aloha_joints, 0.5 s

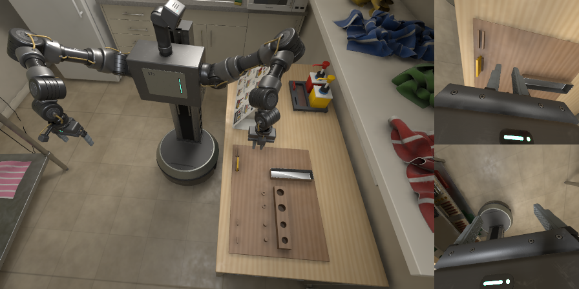R joints 136 33 -127 103 -73 35 152, 512 -299 154, 0 0 -100, 0 -100 0, 110. L joints -12 132 5 117 -61 32 135, 386 499 125, -1 0 -100, -6 100 0, 24. Torso joints 612. Base. Camera 939 379 949, -54 -7 -84, -16 99 2
[-0.204, 2.309, 0.086, 2.045, -1.056, 0.550, 2.362, 0.22, 2.381, 0.574, -2.225, 1.790, -1.279, 0.606, 2.654, 1.00, 0.612, 0.000, 0.000, 0.000]

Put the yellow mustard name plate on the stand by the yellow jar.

[-0.511, 2.365, 0.403, 2.034, -1.013, 0.481, 2.621, 0.22, 2.381, 0.574, -2.224, 1.792, -1.278, 0.606, 2.657, 1.00, 0.612, 0.000, 0.000, 0.000]
